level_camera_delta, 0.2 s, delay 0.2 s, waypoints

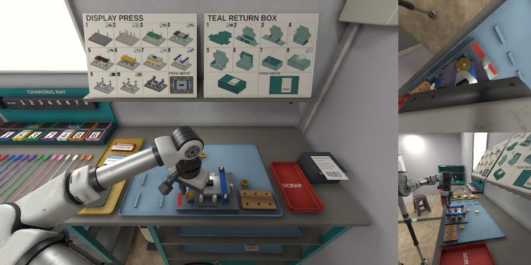R -29 479 287, 0 100 0, -90 0 44, 38. Base. Head 0 38. Camera 562, 0 62 79, 100 0 0

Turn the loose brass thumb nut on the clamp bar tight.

R500500500500478500499 B500500500
